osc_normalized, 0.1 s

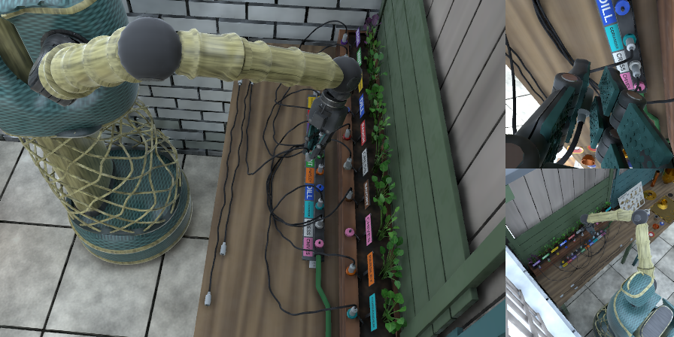R 767 -335 229, -20 -25 -95, 79 -61 -1, 13. Base. Camera 649 -1117 1246, -3 57 -82, 100 6 0

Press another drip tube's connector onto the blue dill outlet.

[0.050, 0.029, -0.116, -0.037, 0.018, 0.165, 0.99, 0.000, 0.000, 0.000]
